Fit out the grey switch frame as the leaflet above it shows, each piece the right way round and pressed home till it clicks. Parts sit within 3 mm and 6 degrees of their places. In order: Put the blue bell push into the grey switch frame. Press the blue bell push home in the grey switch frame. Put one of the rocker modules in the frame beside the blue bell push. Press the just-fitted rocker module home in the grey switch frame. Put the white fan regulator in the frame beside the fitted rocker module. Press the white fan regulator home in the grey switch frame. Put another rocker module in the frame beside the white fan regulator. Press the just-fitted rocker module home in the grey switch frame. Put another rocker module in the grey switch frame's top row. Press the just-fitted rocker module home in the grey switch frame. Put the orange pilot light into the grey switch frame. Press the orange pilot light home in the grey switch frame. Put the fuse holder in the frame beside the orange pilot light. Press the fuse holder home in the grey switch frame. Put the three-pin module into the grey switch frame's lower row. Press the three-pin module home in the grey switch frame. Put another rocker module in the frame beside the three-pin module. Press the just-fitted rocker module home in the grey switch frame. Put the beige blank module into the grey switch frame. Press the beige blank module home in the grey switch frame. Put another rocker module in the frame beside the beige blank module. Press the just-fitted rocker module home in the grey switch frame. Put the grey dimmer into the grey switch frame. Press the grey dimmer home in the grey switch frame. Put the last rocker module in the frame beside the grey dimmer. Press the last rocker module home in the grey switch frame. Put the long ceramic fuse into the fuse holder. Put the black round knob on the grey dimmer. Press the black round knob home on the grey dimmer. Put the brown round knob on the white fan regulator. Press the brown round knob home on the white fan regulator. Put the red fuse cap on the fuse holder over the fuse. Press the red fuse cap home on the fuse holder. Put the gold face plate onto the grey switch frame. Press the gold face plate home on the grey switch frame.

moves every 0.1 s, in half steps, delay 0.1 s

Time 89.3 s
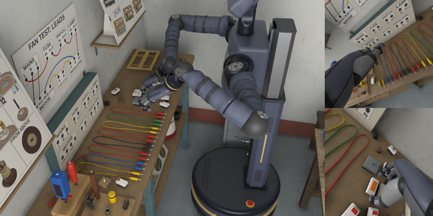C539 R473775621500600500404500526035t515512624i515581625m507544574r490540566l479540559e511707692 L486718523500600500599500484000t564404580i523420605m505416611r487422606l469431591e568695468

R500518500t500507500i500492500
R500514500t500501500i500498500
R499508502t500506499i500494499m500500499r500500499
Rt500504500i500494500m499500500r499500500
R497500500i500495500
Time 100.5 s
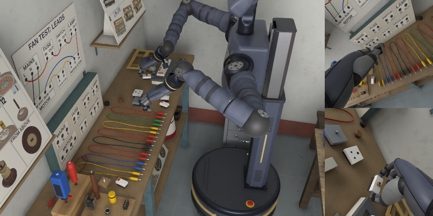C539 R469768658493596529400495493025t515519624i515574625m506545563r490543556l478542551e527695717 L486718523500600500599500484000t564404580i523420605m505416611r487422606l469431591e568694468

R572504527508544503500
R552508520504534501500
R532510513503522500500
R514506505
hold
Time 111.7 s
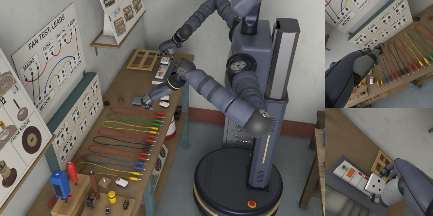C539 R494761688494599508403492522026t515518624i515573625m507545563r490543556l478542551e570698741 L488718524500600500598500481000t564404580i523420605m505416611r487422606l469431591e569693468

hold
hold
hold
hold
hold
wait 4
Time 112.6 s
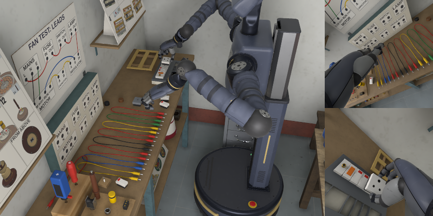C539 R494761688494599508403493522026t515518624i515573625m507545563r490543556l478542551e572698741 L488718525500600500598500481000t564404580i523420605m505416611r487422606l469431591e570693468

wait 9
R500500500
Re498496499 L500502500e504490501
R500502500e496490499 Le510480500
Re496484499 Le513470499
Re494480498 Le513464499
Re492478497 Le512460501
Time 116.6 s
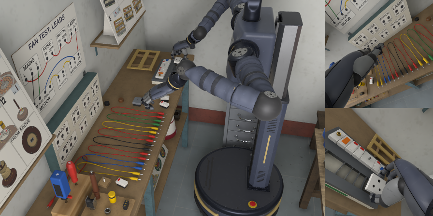C539 R512769700492599510404490525026t515518624i515573625m507545563r490543556l478542551e591690743 L488718525500600500598500481000t564404580i523420605m505416611r487422606l469431591e574676468

R500508500e494496501
R501504498e496500499
R502502497e497500500
R501500496498500499500
R501502498497500498500
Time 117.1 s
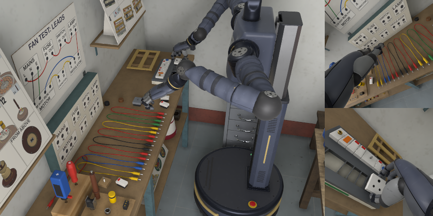C539 R512771700492599510404490525026t515518624i515573625m507545563r490543556l478542551e589690743 L488718525500600500598500481000t564404580i523420605m505416611r487422606l469431591e574675469

R499504502492500494500
R498506503489500492500
R496506505489500492500
R496506505489500495500t502509499i501490498
R499506502t501503500i501496500
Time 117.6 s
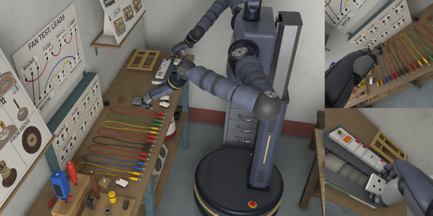C539 R512772700498600501403498525026t514518624i515573625m507545563r490543556l478542551e590689743 L488718525500600500598500481000t564404580i523420605m505416611r487422606l469431591e574675469

Rt500499500i500501500
Rt500498500i500503500
Rt500497500i500503500
Rt500496500i500504500
Rt500496500i500505500m500499505r500500503l501498503
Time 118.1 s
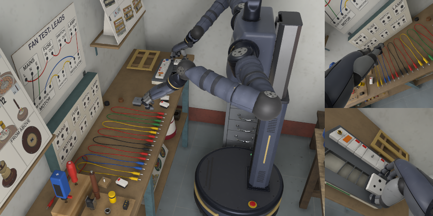C539 R512773700499600500403499525030t514515624i515576626m507545563r490543556l478542551e591689743 L488718525500600500598500481000t564404580i523420605m505416611r487422606l469431591e574675469

Rt500498500m500500506r500499503l500499503
R500490500t501502500i501500500m500500506r500498507l500499504
R500476500t501502500m500500506r500499504l500499502
R502470501501500498500t501509500i500491500m500499506r500499507l501498506
R500478503t500503500i500497500r500500504l501499504
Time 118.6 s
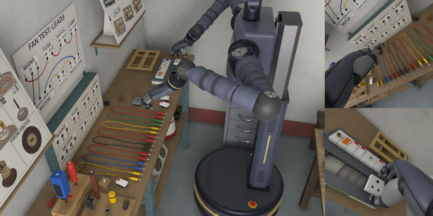C539 R512770700499600500403499526032t515514624i515579626m507544571r490541562l478540555e592689744 L488718525500600500598500481000t564404580i523420605m505416611r487422606l469431591e574675469

R500490503501502498500t500507499i500493499m500499500r500500502l501500502
R500496503t500503500i500495500m499500500r500500501l500500501
Rt500503500
Rt500502500m500500501
Rt500509500i500495500
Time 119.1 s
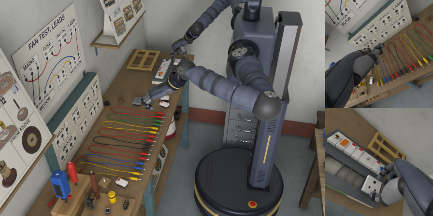C539 R512767701500600501404500526020t515521624i515570626m506543574r490540566l478539559e593688744 L488718525500600500598500481000t564404580i523420605m505416611r487422606l469431591e574675469

Ri500494500
R500502500t500503501i500494500
Rt500503501
Rt500502500i500496499
Rt500509498i501491498m500500498r500500498l501500498
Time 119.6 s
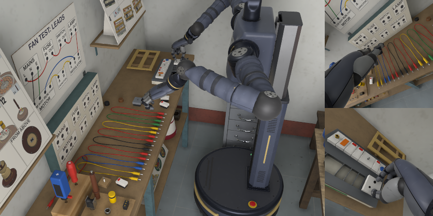C539 R512768701500600501404500526010t515529625i515564626m506543574r490540566l478539560e593688744 L488718525500600500598500481000t564404580i523420605m505416611r487422606l469431591e574675469

R500504500t500501500i500499500m499500500r500499500l501500500
R500510500t500499500i500502500r500500501
R500522500i499505501m500500501r500500501l500500501
R502536501
R502538504t499499500i499505501
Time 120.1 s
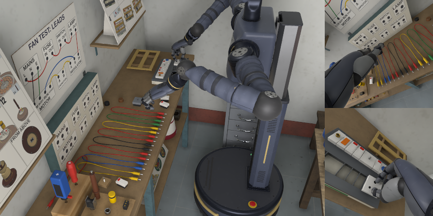C539 R512769701499600501403499526005t516531624i516559624m506543574r490540566l479539559e592689744 L488718525500600500598500481000t564404580i523420605m505416611r487422606l469431591e574675469

R503530502i499506502
R502530504t501498501
Rt501501500i500499500
Rt502506499i501494498m500500498r500500497l500501498
R502520504i501496499r500500498l500500498
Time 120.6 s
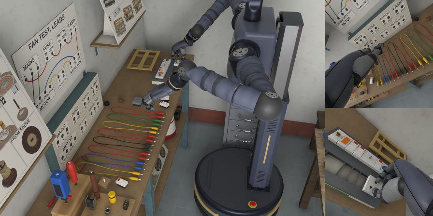C539 R512770700498600501403498526005t514532623i516560625m506543574r490540566l479539559e591689744 L489718524500600500598500481000t564404580i523420605m505416611r487422606l469431591e574675469

R502504504t501502500i500499500m500500499r500500499l500500499
R498492499t501491501i499512501m500500501r500500501l500500501
R493486483500498500500t501479501i499524501m500500502r500500502l500500502
R489484457t500479501i499522501
R485490435500496500500e431500492
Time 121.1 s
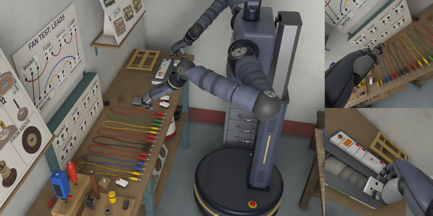C539 R511769698500600500403500525022t515521624i515574625m506543574r490540566l478539559e591689744 L488718525500600500598500481000t564404580i523420605m505416611r487422606l469431591e574675468

R480496419500494500500t500494500e407500485
R474498410500494500500
R472500406500494500500
R474500402500494500500
R476500404500496500500e395516451
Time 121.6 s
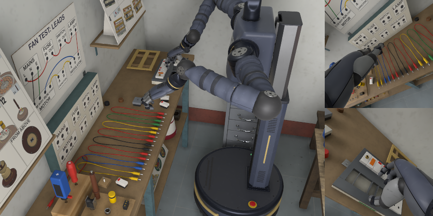C539 R505768674500600500402500520036t515512624i515582626m506543574r490540566l478539560e566691739 L488718525500600500598500481000t564404580i523420605m505416611r487422606l469431591e574675469

R476502404500496500500e397516441
R473500404500494500500e405514434
R473500404500494500500e414518428
R476502404500494500500e422518424
R476504404500494500500e430520420
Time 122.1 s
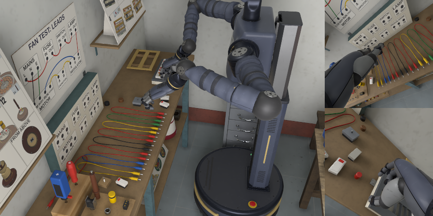C539 R497768647500600501401500516036t515512624i515582626m506543574r490540566l478539560e538696722 L488718525500600500598500481000t564404580i523420605m505416611r487422606l469431591e574675469

R475508408499494502500e440518422
R478514415500494500500e451520425
R482518433500496500500e466520438
R489522460
R496520482499498502500
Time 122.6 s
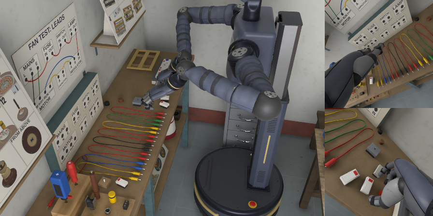C539 R492771626500600501401500511036t515512624i515582626m506543574r490540566l478539560e523701701 L488718525500600500598500481000t564404580i523420605m505416611r487422606l469431591e574675469

R499510494
hold
hold
hold
R500508500
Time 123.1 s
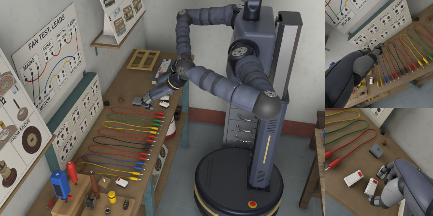C539 R491774623500600500401500510036t515512624i515582626m506543574r490540566l478539560e522703699 L488718525500600500598500481000t564404580i523420605m505416611r487422606l469431591e574675469

R501518498
R501522498
R500520500t500506500i500496500
R500516500t500512500i500488500
R502512501t500507500i500491500
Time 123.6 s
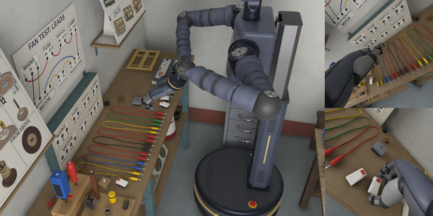C539 R491778623500600500401500510032t515515624i515580626m506543574r490540566l478539560e522706698 L488718525500600500598500481000t564404580i523420605m505416611r487422606l469431591e574675469

Rt500505499i500496499m500500499r500500499l501500499
Rt500509499i501492499m500500497r500500497l501500497 L500500500
R499502502t501513498i502488498
Rm500500497r500500497l501500497
Rt501514498i502487498m500500497r500500497l501500497
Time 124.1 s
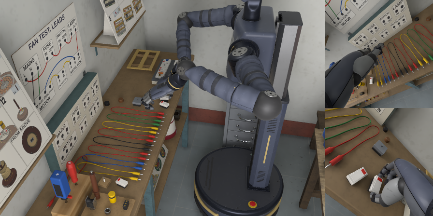C539 R491779623500600500401500510025t515520624i515575625m506544572r490540564l479539557e523707698 L488718525500600500598500481000t564404580i523420605m505416611r487422606l469431591e574675469

R500500500i501487498m500500497r500500497
R500486503m500500497r500500497l500500498
R503468510m500500497r500500497l500500498e499476512
R508456533502502501500e507462532
R517452559504504501500m500500497r500501498l500501498
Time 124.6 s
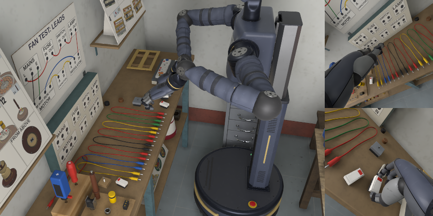C539 R491775625500600501401499510024t515520624i515575626m506544567r490540559l479539553e523704699 L488718525500600500598500481000t564404580i523420605m505416611r487422606l469431591e574675469

R523462581506506502500
R527476593508506503500e546472573
R529488597509506501500m500501498r499501499l500501499e553474573
R527496599509508501500e560480568
R527500599509508501500e568486566
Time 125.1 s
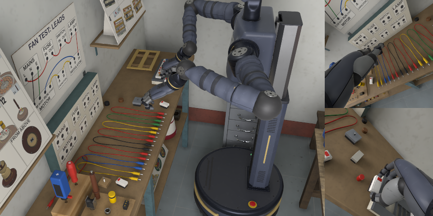C539 R498767649498600507401497516024t515520624i515575626m506544564r490541557l479541552e533696717 L488718525500600500598500481000t564404580i523420605m505416611r487422606l469431591e574675469

R529500597509506501500r500501499l500501499e575486564
R529500597508506503500e582482561
R527502599508506503500e589486554
R527502593509506501500e589490547
R524504584507506500500e582490537
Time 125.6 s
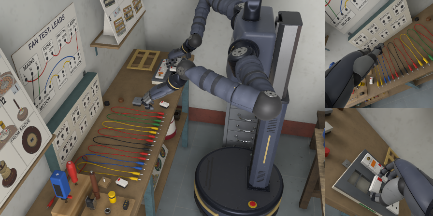C539 R506767677496599515403493522024t515520624i515575626m506545563r490542556l478542551e556692734 L488718525500600500598500481000t564404580i523420605m505416611r487422606l469431591e574675469

R516506563504504501500e564494524
R511506543504504501500e539496514
R506504519
R501502506
hold
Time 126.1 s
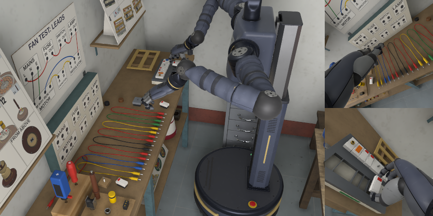C539 R510768689496598519403491525024t515520624i515575626m506545563r490542556l478542551e570690740 L488718525500600500598500481000t564404580i523420605m505416611r487422606l469431591e574675469

hold
R501504506500490500500
R502506511501484498500
R501506508501490498500
R502506501
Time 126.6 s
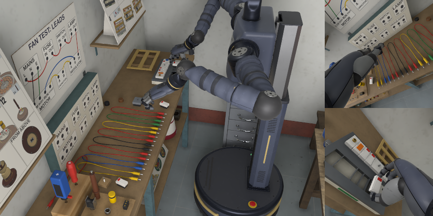C539 R510769691496598519402492518024t516520624i515575626m506545563r490542556l478542551e574690741 L488718525500600500598500481000t564404580i523420605m505416611r487422606l469431591e574675469

R501506498
R502502497498500499500
R502502497496500499500
R503502500493500500500
R499504504485500497500
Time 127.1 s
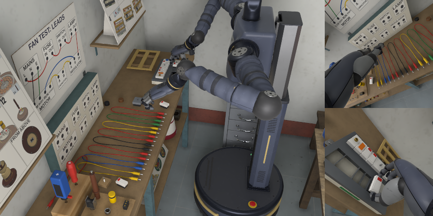C539 R510771691496599517402493518024t516520624i515575626m506545563r490542556l478542551e574690741 L488718525500600500598500481000t564404580i523420605m505416611r487422606l469431591e574675469

R497504510477500494500
R496506512476500495500
R497508510480500498500t500510498i501490498r500501500
R497510508t499504500i500497500
R499508502500500500500t499500500i500501500r500499500
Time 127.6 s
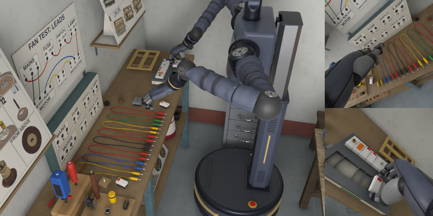C539 R510772692500600499402500518025t517520625i515575625m506545563r490542556l478542551e583689743 L488718525500600500598500481000t564404580i523420605m505416611r487422606l469431591e574675469

Rt499499500i500503500r500499500
Rt499498500i500504500
Rt499497500i500505500
Rt498494500m500499505r500500503l501498502
Rt499496500m500500506r500499503l501498505
